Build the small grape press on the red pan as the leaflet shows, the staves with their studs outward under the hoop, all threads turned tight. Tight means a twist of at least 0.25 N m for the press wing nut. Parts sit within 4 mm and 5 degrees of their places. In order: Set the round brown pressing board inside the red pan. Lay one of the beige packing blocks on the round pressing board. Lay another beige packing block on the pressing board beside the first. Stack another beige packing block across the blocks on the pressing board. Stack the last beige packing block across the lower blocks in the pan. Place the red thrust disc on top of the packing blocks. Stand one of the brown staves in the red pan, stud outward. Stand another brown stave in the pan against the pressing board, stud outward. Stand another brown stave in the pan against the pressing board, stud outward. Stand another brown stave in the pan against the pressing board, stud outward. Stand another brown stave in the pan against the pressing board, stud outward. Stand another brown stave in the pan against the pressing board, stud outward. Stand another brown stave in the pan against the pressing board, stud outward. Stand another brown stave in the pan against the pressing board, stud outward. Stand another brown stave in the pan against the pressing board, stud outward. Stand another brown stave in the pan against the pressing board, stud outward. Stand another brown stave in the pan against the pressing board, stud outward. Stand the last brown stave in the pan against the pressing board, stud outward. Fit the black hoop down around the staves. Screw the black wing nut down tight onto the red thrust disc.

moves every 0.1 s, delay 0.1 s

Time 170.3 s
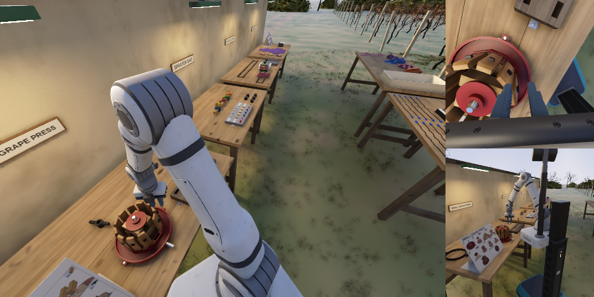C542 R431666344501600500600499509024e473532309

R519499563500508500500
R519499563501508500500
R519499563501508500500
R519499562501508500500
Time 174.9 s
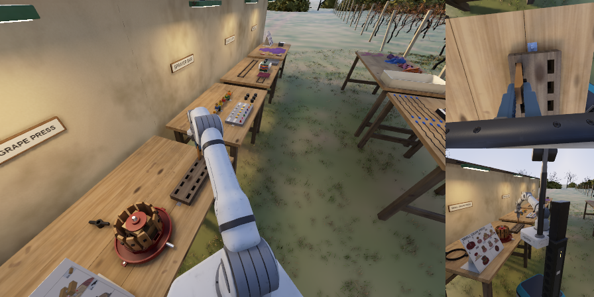C542 R461678446501600499592499462011e487582364

R493460474
R488472458
R484481445
R483484440
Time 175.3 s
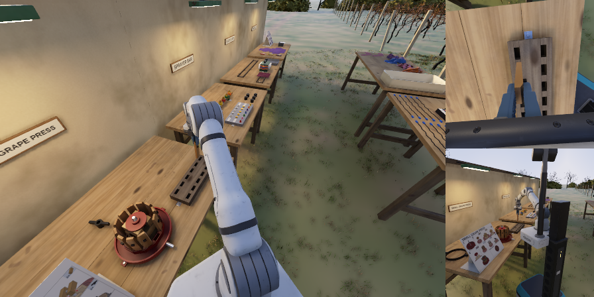C542 R458663436501600500592499462011e486566356

R482485438
R482486438
R482486437
R482486437
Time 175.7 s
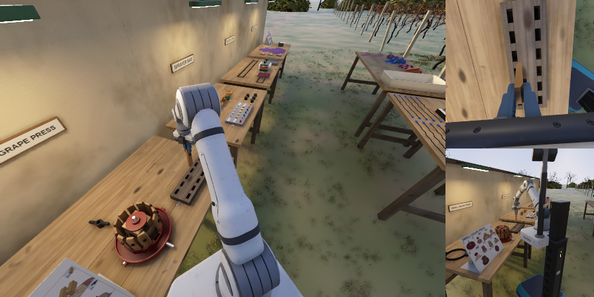C542 R451656411501600500592499462011e484547340

R482486438
R482486438
R482486438
R482485438
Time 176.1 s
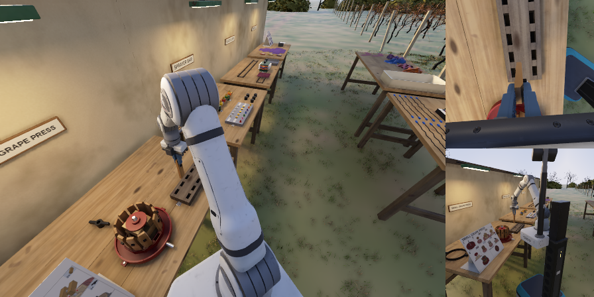C542 R444651386501600500592499462011e483535323

R482485438
R481486438
R481486438
R481486438
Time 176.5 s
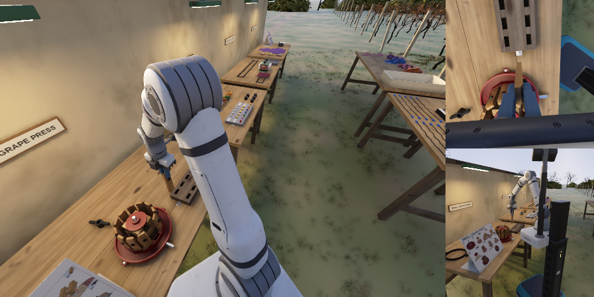C542 R437645360501600500592499462011e484527307

R482485438499499500500
R482486439
R483491445
R485498454
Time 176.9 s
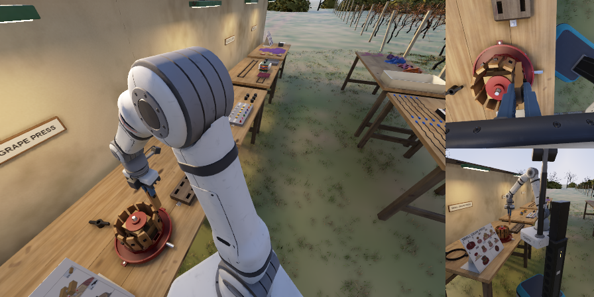C542 R429639335501600500593499463011e488522293

R490507470
R494514484
R497511494
hold
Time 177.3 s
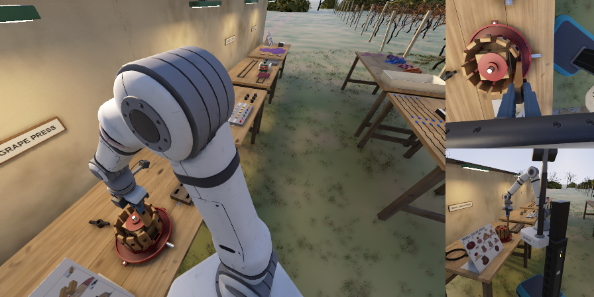C542 R425641321501600500593499463011e487521289

R500500500
hold
hold
hold
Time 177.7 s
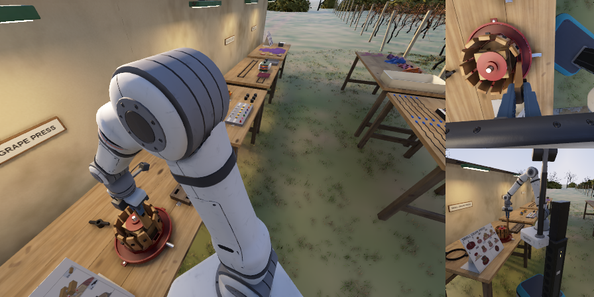C542 R425643321501600499593499463011e486521289

R501508500
R501519500
R500535501
R500546501
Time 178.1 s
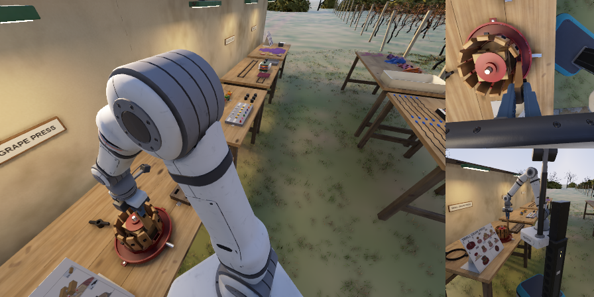C542 R425646321501600499593499463011e484522290

R500551500
R500548500
R500537500
R500525500
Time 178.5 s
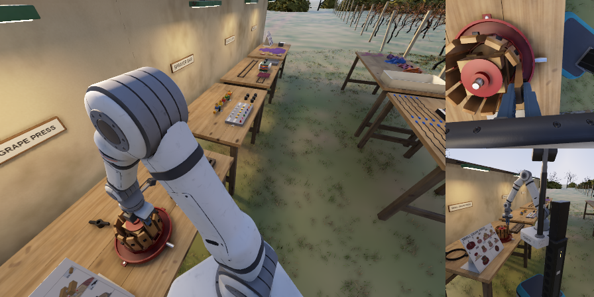C542 R425666321501600499593498463011e471529297

R501517500
R501516499
R500516500
R500515500
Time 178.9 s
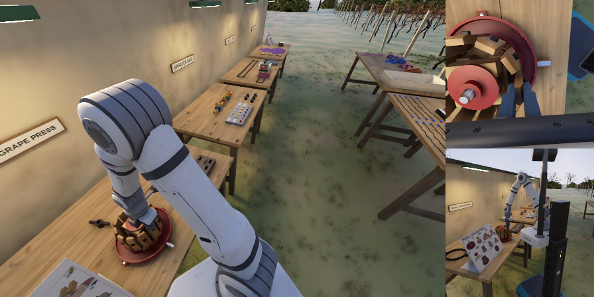C542 R425675321501600499593499463011e464534301

R500509500
hold
hold
R500502500500500500510
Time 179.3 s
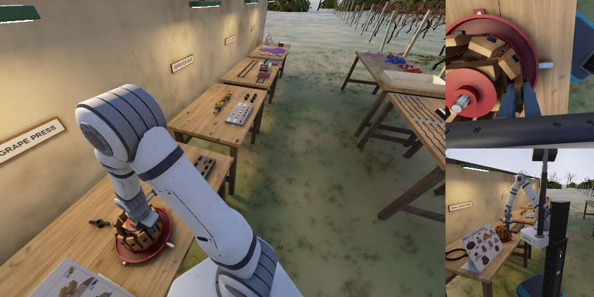C542 R425678321501600500593499463011e461536302

R500502500500500500508
hold
R500500500
hold
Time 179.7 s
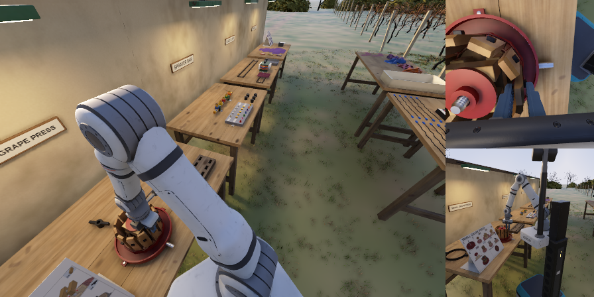C542 R425679321501600499593499463019e461536302

hold
hold
R500490500
R501479501500499500500
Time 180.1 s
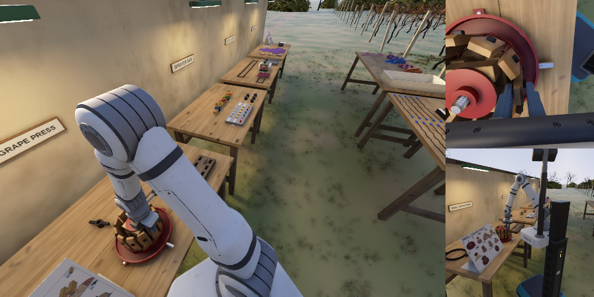C542 R425679321501600499593499463019e461536302

R503468506500492500500
R506465512500484500500
R509470522500474500500
R512479529500466500500
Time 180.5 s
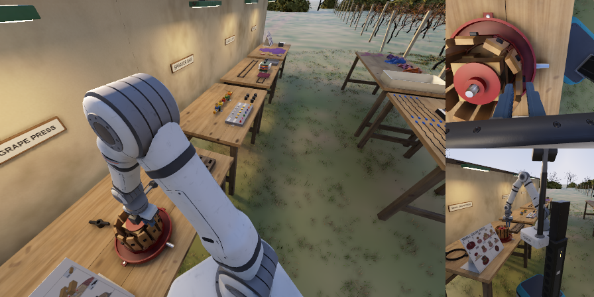C542 R426668323501600500596499473019e470530299

R513485532500462499500
R512487530501462499500
R510490523501470500500
R507493515500480500500
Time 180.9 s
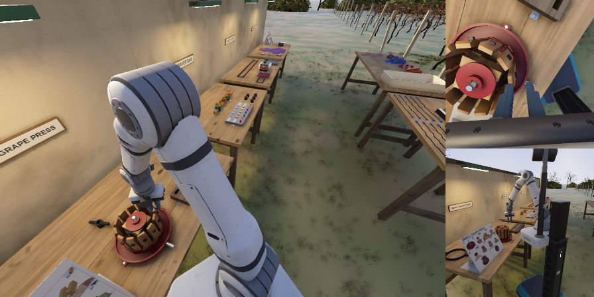C542 R431660335501600500597499523019e477528301

R503496508500490500500
hold
hold
hold
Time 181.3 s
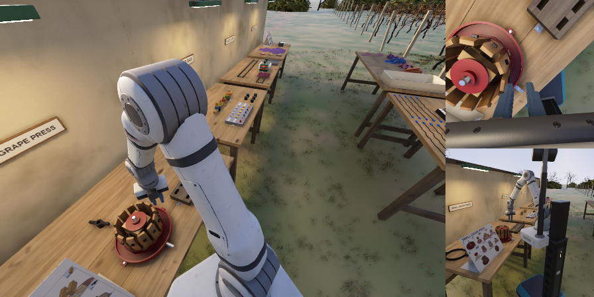C542 R433658339501600500591499541019e479527303

hold
B499500503
B497500513
B494500528
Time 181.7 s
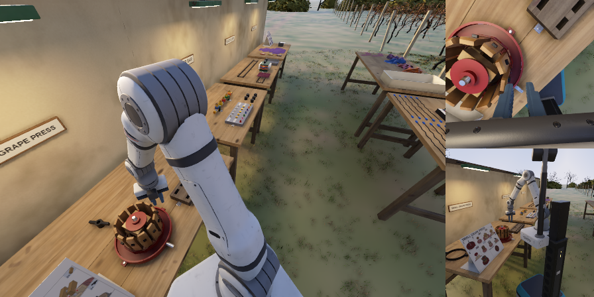C542 R433659339501600500591499541019e479527302

R500499499 B492500546
R499500498 B489500563
B486500579
R500500499 B484501592
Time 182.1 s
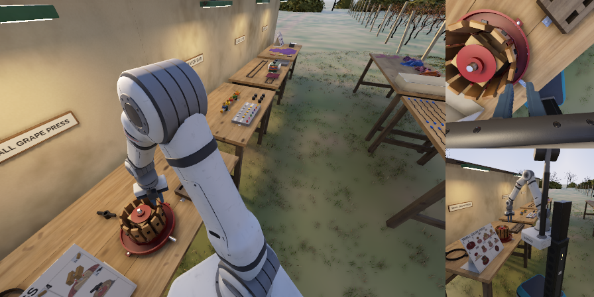C542 R433659339501600500591499541019e479527302

R500499499 B484502602
B484503610
R499500499 B485502617
B487503617
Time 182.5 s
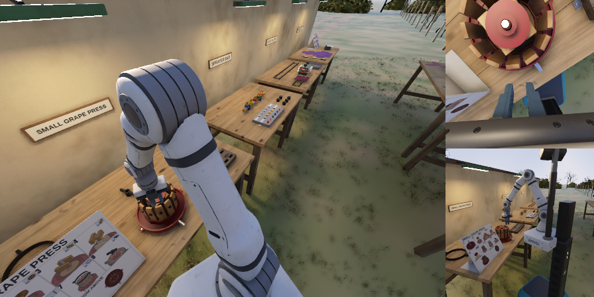C542 R433659339501600500591499541019e479527302

B488505611
B488503598
R502500501 B488503585
B492506566
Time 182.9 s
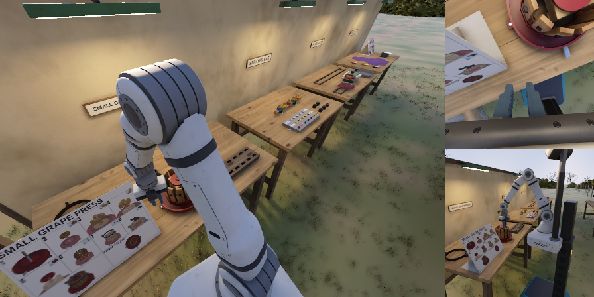C542 R433659339501600500591499540019e479527302

R497502502 B494506547
R499501502
R504498501
hold
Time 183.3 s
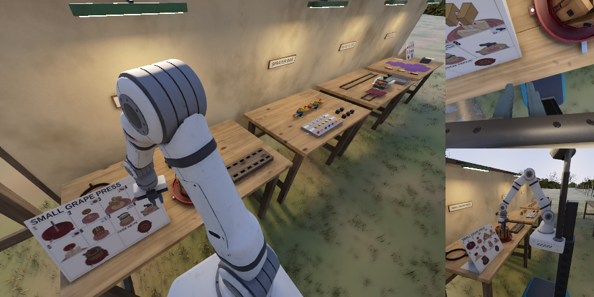C542 R433659339501600500591499541019e478527302

R499501501
hold
hold
hold
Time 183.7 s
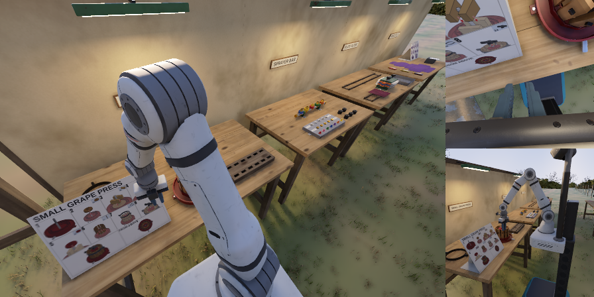C542 R433659339501600500591499541019e478527302

hold
hold
hold
B501500501
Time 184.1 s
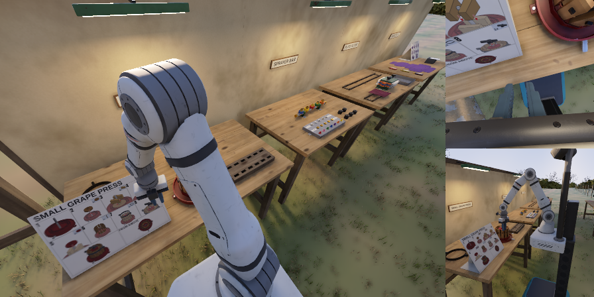C542 R433659339501600500591499541019e479527302

B504500508
B509500519
B515501533
B522501545
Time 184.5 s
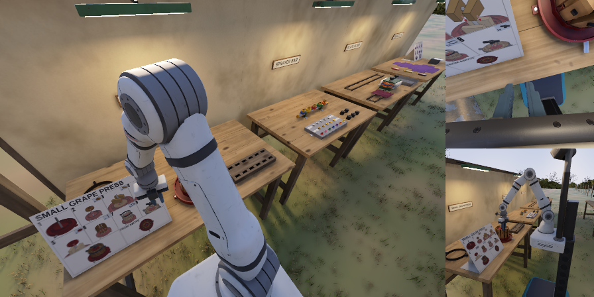C542 R433658339501600500591499541019e478527303

R499501500 B527501557
B532502567
R499500499 B536503578
B539505586
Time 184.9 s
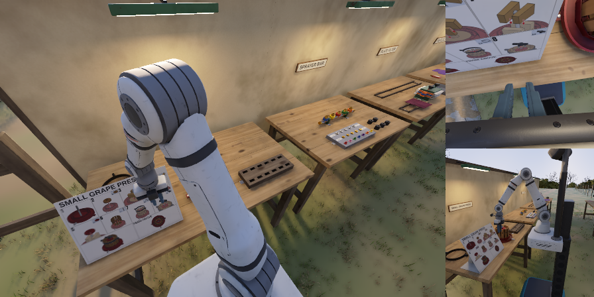C542 R433659339501600500591499541019e478527302

B541505591
B542507593
B545510593
B544511592
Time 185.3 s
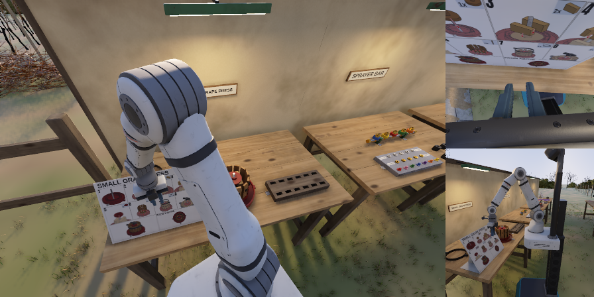C542 R432658339501600500591499541019e477527303

B539508590
B539512584
B538517565
B533515561
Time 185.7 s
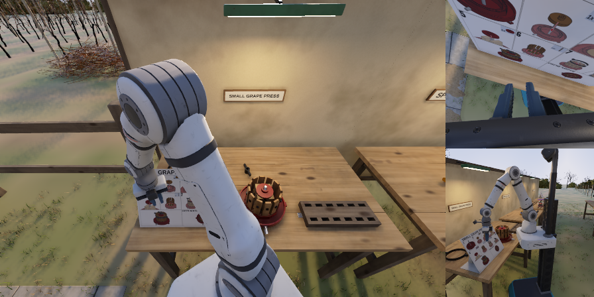C542 R432658339500600500591500541019e476527303

B529515556
B527520538
R496502502 B523521529
B516519521
